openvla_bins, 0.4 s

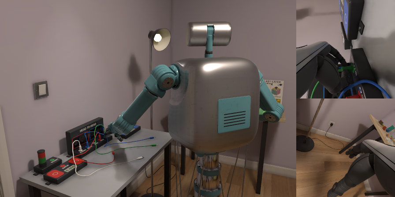R 510 270 1708, 1 97 23, -38 -21 90, 96, tips 15 -12 123, 21 106 124, 4 106 125. L -298 247 1621, -73 55 41, -21 38 -90, 0, tips 12 -36 106, 18 -58 109, 7 -45 62. Base. Camera 657, -1 -97 -23

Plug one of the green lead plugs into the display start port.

128 128 128 128 128 128 255 128 128 128 128 128 128 128 128 128 127 122 126 95 126 135 0 126 138 135 125 120 136 128 128 128 128 128 128
